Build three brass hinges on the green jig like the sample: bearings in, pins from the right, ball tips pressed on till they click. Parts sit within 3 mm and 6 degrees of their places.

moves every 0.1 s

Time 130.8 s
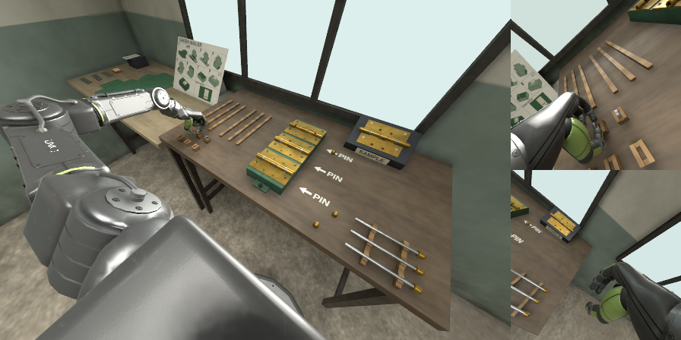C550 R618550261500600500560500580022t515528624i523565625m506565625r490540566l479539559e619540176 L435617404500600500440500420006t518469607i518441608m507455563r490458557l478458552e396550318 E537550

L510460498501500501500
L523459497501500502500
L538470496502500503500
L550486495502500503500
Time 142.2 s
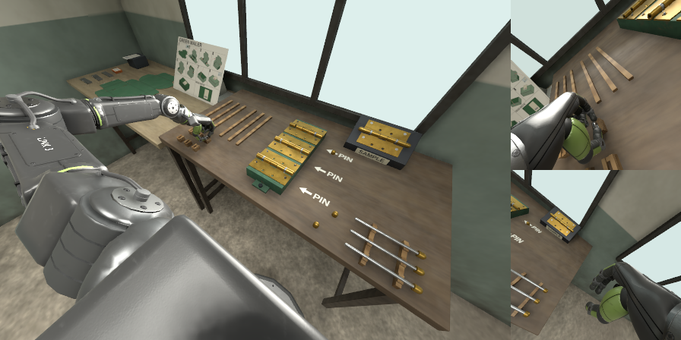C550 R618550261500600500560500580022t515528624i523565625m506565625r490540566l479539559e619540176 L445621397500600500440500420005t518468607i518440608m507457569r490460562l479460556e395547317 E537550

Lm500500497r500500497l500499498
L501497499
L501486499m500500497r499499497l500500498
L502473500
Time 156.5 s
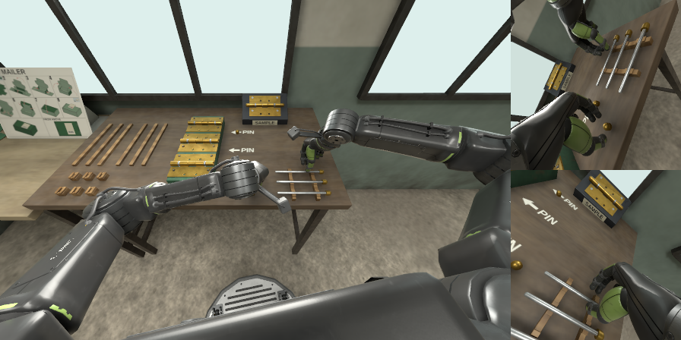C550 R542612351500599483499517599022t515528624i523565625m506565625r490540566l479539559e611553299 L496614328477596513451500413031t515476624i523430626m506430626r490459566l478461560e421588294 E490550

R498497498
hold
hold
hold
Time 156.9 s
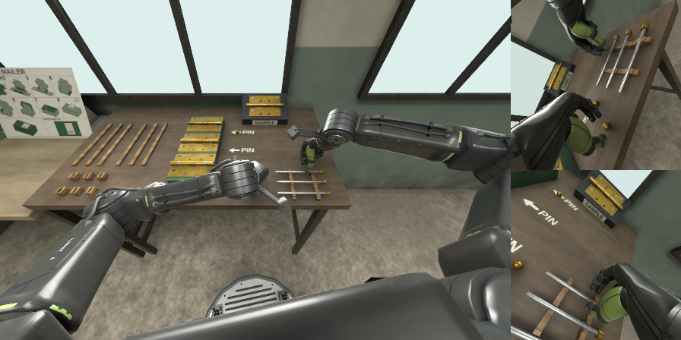C550 R542611351500599483499517599022t515528624i523565625m506565625r490540566l479539559e611553299 L496614328477597513451500413031t515476624i523430626m506430626r490459566l478461560e421588294 E490550

R498506497 L498506499
R497513496t500503500i500497501m500497500 L498512498t500499500i500502500m500501500
R497515496t500505499i500499500m500498499 L498515498t501495499i500504499m500503499r500500499l501500499
R498512498t500503500i500497500m500498500 L498512499t500497500i500503500m500503500r500501500l501500500
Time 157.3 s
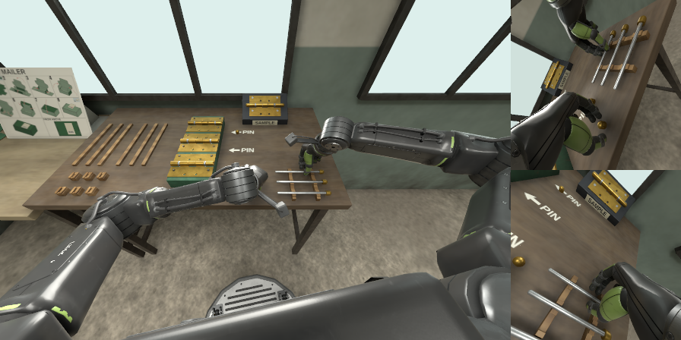C550 R541617350500598483499517598017t515531624i523563625m506563625r490540566l479539559e611555299 L496620328477597513451500413026t515474624i523433625m506432625r490459566l479461559e420590292 E490550

R499507499t500503499m500498499 L499507499t500496499i500503499m500502499r500500499l500500499
Rt500498500i500501500m500501500 L499502499t500502500i501500500m501500500r500500501l500501500
Rt500499500i501500500m500500501 Lt500501500i500499500
Rt500502501i500496500m500496501 Lt500498501i500504501m500504501
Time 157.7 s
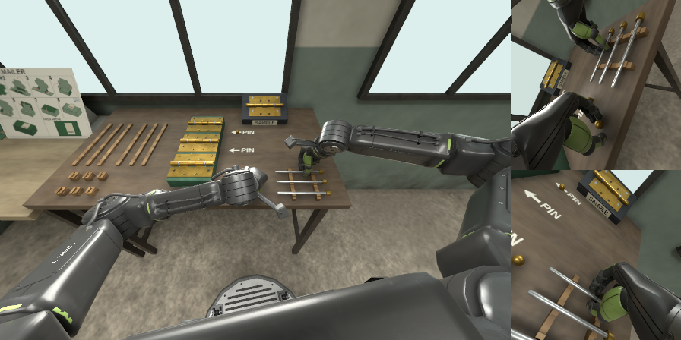C550 R541618350500599483499517599017t515531624i524563625m506563626r490540566l479539559e611556299 L496621328477597513451500413025t515474624i524434625m507433625r490460566l479461559e420591292 E490550

Li500504500
Rt500504500i500495500m500494499 Lt500496500i500505500m500505500l500499500
Rt500505500i500495500m500494500 Lt500495500i500507500m500506500r500500499
Rt500505500i500495500m500494500 Lt500495500i500505500m500506500
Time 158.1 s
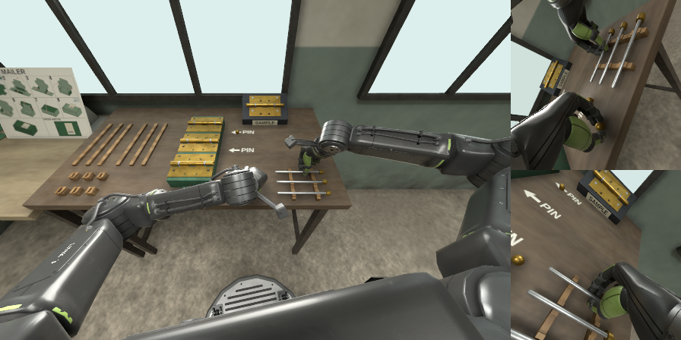C550 R541618350500599483499517599006t515536625i524557626m507556626r490540566l479539559e611556299 L496621328477597513451500413013t515468624i524440626m506440626r490460566l479461559e420591291 E490550

Rt500505500i500495500m500500499 Lt500496500i500506500m500506500
Rt500503499i499498499m500497498 Lt500500499i500507499m500501499
Rt500508497i499497498m499495497r500500498l500500499 Lt500495499i500503499m500502499
Rt501511495i498495497m499493497r500500497l500500497 Lt501490497i499503498m500504498r500500498l500500498
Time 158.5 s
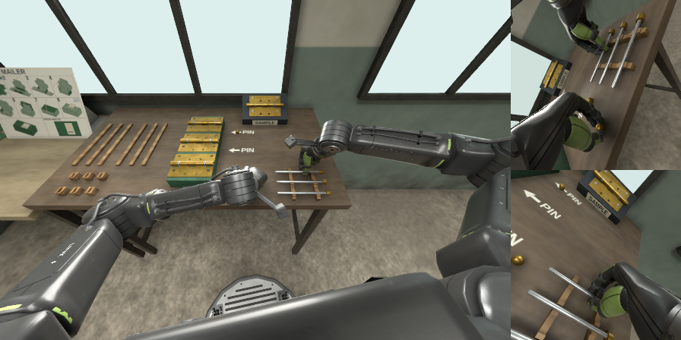C550 R541618350500599483499517599004t515537625i524556625m506556626r490540565l479539559e611556299 L496621328477597513451500413010t515468625i524444626m507442626r490460566l479461559e420591291 E490550

Rt501511496i499494498m499493497l501500497 Lt501486496i499503498m499506498r500500497l501500497
Rr500500497 Lt501491497i499503499m499504498
Rr500500497l501501498 Lt501492498r500500497l501499498
Rl500500498 Lm500504498r500500497l500500498
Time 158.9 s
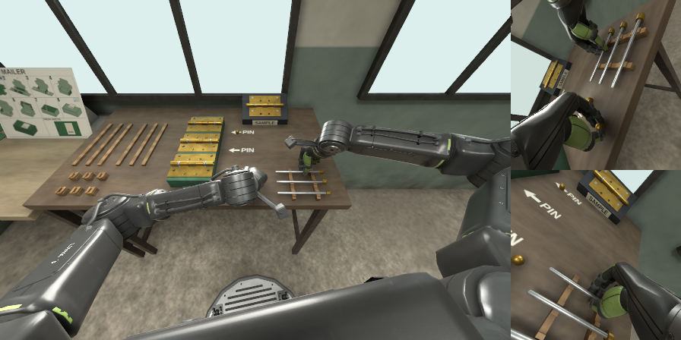C550 R541618350500599483499517599003t515537624i524556625m506556625r490540561l479540556e611556299 L496621328477597513451500413009t515467624i524443626m506442625r490460562l479460556e420591291 E490550

Rr500500497l500500498 Lt501491498i499504499l500500498
Rl500500498 Lt501492498r500500497l500500498
R499496498r500501497l500501498 L499497499l500499498
R498485499 L499486499t501491497r500499497l500499498
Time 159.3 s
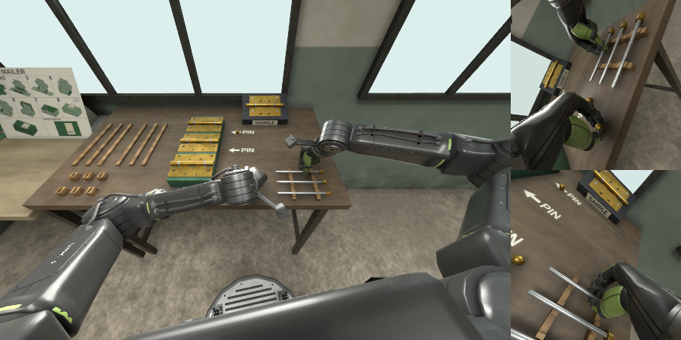C550 R541617350500598483499517598003t515537624i524555625m506556625r490541558l479540553e611556299 L495620327477597513451500413009t515467624i524443626m506442625r491460559l479460553e420591291 E490550

R494474499499501499500 L499471499500500499500t501492498l500499498
R478473501497501500500r499501498l500501498 L496457500500500498500r499499498e500479511
R460479503495500500500 L490452501499499496500r499499499l500499499e490466513
R449488505493499500500e459492536 L477464505497498490500e472477500
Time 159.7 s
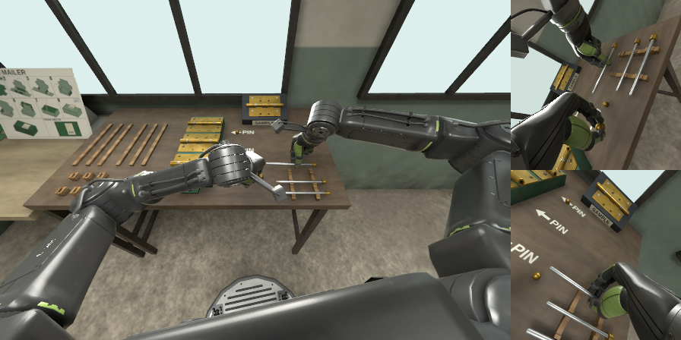C550 R529608351500597477499523597003t515537624i524555625m506555625r490542556l478541551e604552306 L493603328482598512452502412009t515467624i524443626m506442625r490458557l478458552e418582296 E490550

R445495505492500500500r500502499 L465481509496496485500e459498483
R444498504492500500500 L460492510495495482500t500491497r500499499e457513471
R445498503493500500500 L461495509496496482500e461517466
R447500503494500500500 L461497509496496482500t500492498
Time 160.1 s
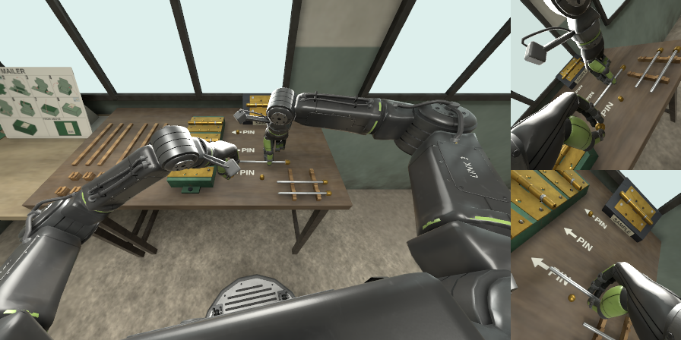C550 R507607352501594466499534594003t515537624i524555625m506555625r490543556l478541551e584551319 L478600332507600504458507409009t515467624i524443626m506442625r490458556l478458551e402585285 E490550

R450501503495500500500 L461498509495495483500
R458502501 L461498510495495483500
R470503500 L462498510496495482500
R486502499 L462498510496495482500
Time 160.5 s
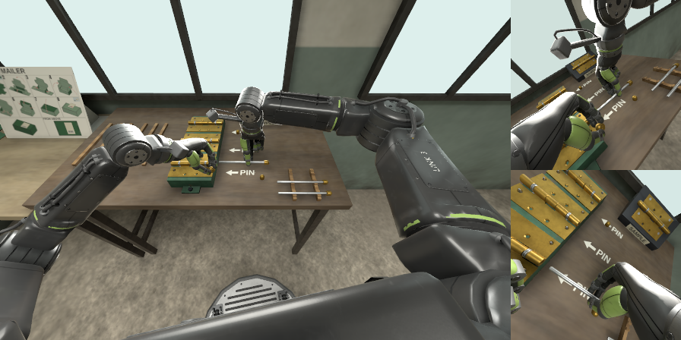C550 R491609353501593462499538593003t515537624i524555625m506555625r490543556l478541551e566552324 L462599337533594499468510406009t515467624i524443626m506442625r490458556l478458551e388588269 E490550

R497499499 L462498510495496483500
L463498510495496483500
L463498510496495482500
L462498509496495482500
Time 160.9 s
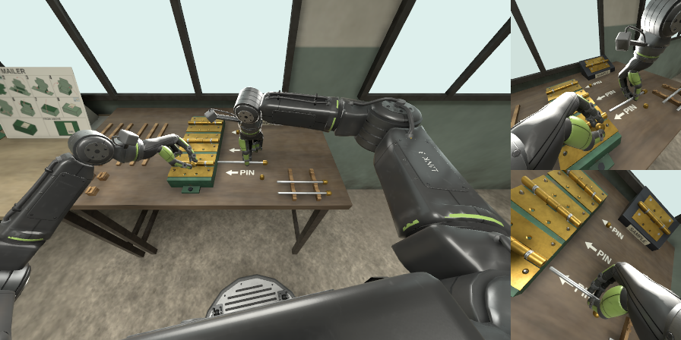C550 R490609353501593463500537593003t515537624i524555625m506555625r490543556l478541551e565552325 L446598341557582496477511403009t515467624i524443626m506442625r490458556l478458551e381589258 E490550

L462499509495495483500
L463499509495495483500
L464499509496496482500
L464499509496496482500
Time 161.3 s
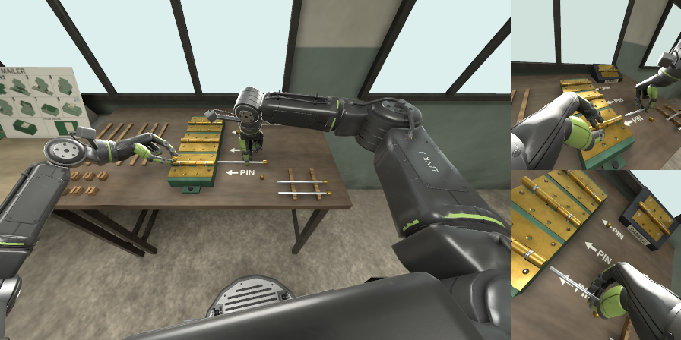C550 R490609353501593463499537593003t515537624i524555625m506555625r490543556l478541551e566552325 L430597346577564496487509401009t515467624i524443626m506442625r490458556l478458551e380591252 E490550

L464500509495495483500
L464500509495495483500
L465500509495496482500
L466502509495496482500
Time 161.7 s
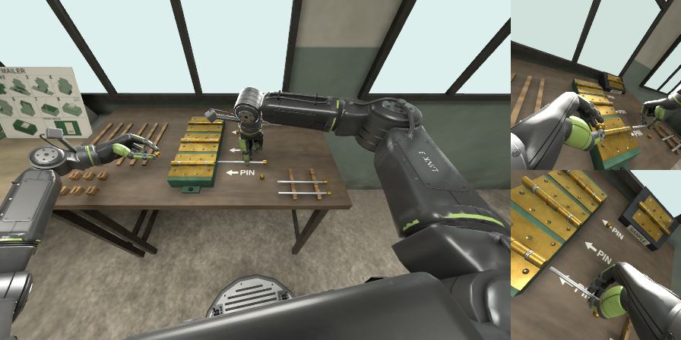C550 R490609353501593463499537593003t515537624i524555625m506555625r490543556l478541551e566552325 L415597350591541497495504400009t515467624i524443626m506442625r490458556l478458551e383593254 E490550

L470507508496496484500
L486524505497497489500
Rm500495498 L505539503498498494500t501491497i499504498
L516535501
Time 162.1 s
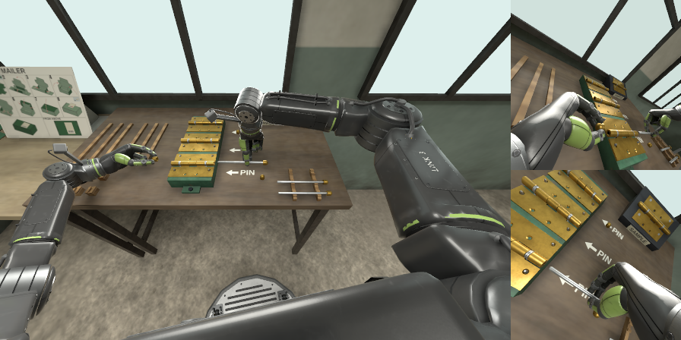C550 R490609353501593463499537593003t515537624i524555625m506555626r490543556l478541551e566552325 L411608352596526500500500400009t515467624i524443625m506442625r490458556l478458551e388598257 E490550

L518521499
L513508499
hold
L501498499
hold
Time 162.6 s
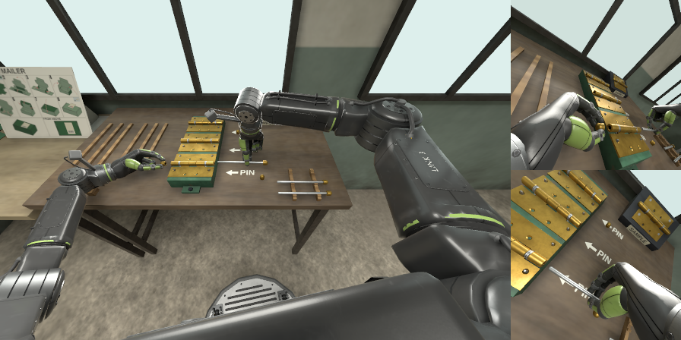C550 R490609353501593463500537593003t515537624i524555625m507555626r490543556l478541551e566552325 L415612352596527500500500400009t515467624i524443625m506442625r490458556l478458551e390601256 E490550

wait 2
R502499499 L502498499
hold
R502499500
hold
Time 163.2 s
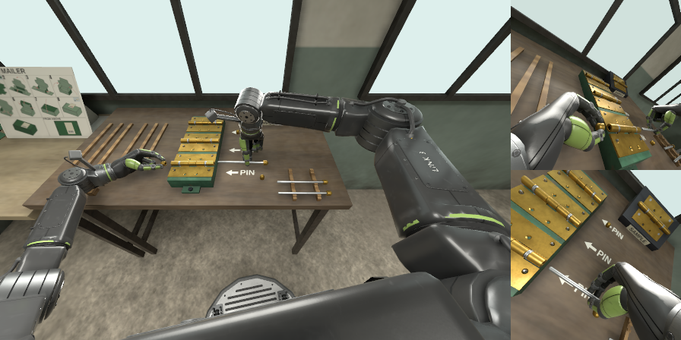C550 R491609353501593463499537593003t515537624i524555625m507555626r490543556l478541551e566552325 L415612352596527500500500400009t515467624i524443625m506442625r490458556l478458551e390601256 E490550

hold
hold
R499501500
R497503500500499500500
R496503501500498500500
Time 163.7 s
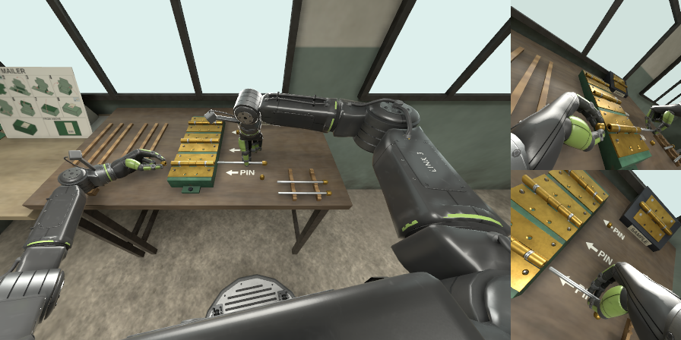C550 R490610353501593463499537593003t515537624i524555625m507555626r490543556l478541551e565553325 L415612352596527500500500400009t515467624i524443625m506442625r490458556l478458551e390601256 E490550

R496502501500498500500
R496501500
R495500499 L502498500
R494499499
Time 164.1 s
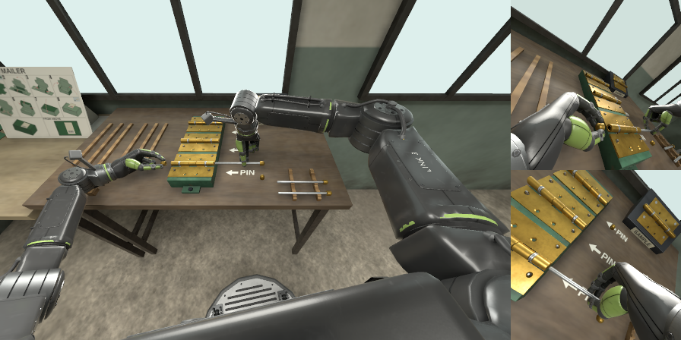C550 R487611353502593463497537593003t515537624i524555625m507555626r490543556l478541551e563554325 L415612353596527500500500400009t515467624i524443625m506442625r490458556l478458551e390601256 E490550

R493498499
R495498499
hold
hold
hold
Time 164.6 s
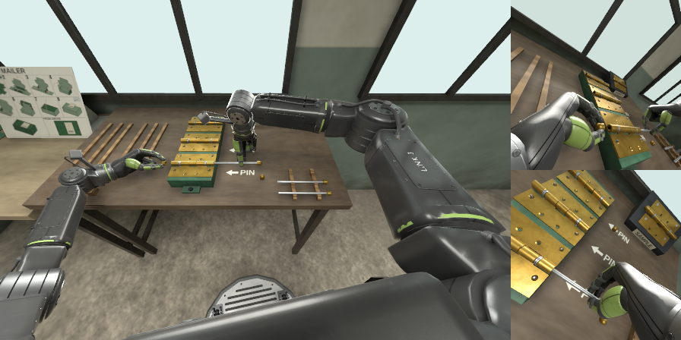C550 R485611353502593463497537593003t515537624i524555625m507555626r490543556l478541551e561554325 L415612353596527500500500400009t515467624i524443625m506442625r490458556l478458551e390601256 E490550

R493499499i498494498
R484499499
R478499499e475498502
R477499500e474497501 Le498498500
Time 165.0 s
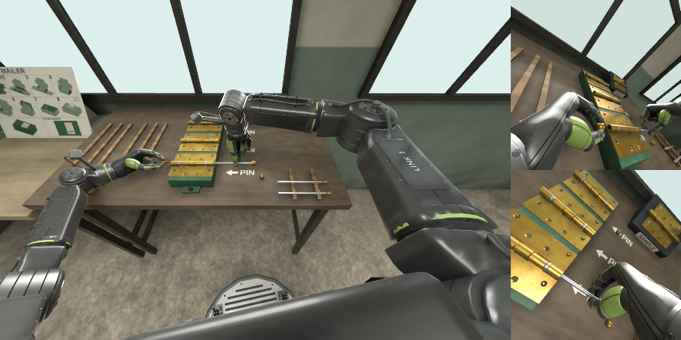C550 R479611353502593463497537593003t515537624i523555625m507555626r490543556l478541551e554553326 L415612353596527500500500400009t515467624i524443625m506442625r490458556l478458551e390601256 E490550

R476499499
R477498499t501508497i500496498m500496498
R480500499t500503499i500498499m500499499 L502500499
R484499499t500499500i500501500m500501500
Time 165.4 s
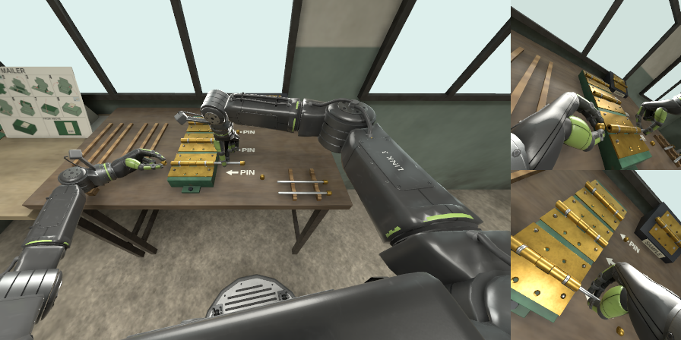C550 R469611353502593463497537593004t515536624i524555625m507555625r490543556l478541551e544553325 L415612353596527500500500400009t515467624i524443625m506442625r490458556l478458551e389600256 E490550

R492499499t500497500i500504500m500504500
Rt500495500i500506500m500505500
R506499500t500490500i500511500m500511500r500498504l500500503
R510499499501500500500t500493500i500508500m500509500r500499503l500499503
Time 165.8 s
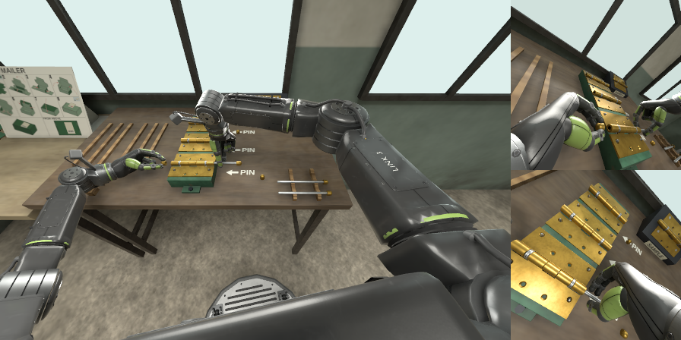C550 R468611353502593463497537593016t515530624i523562625m507562625r490543557l478541551e543553325 L415612353596527500500500400009t515467624i524443625m506442625r490458556l478458551e390600256 E490550

R512498498505500500500m500505500r500498507l501498506
R513498498508500500500r500499504l500499504
R515498497510501500500r500500504l500500503
R516498497511501500500r500500502l500500502
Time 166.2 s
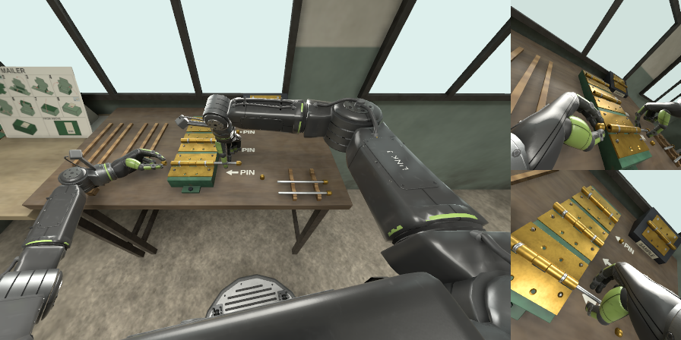C550 R473611353502596473498527596025t515526624i523567625m507567625r490541563l478540557e550553326 L415612353596527500500500400009t515467624i524443625m506442625r490458556l478458551e389600256 E490550

R517498497511500500500r500500502
R516499497511500500500e516496500
R516499497511501500500t500501500r500500502l501500501e515496500
R516498498510501501500r500499501e514496499
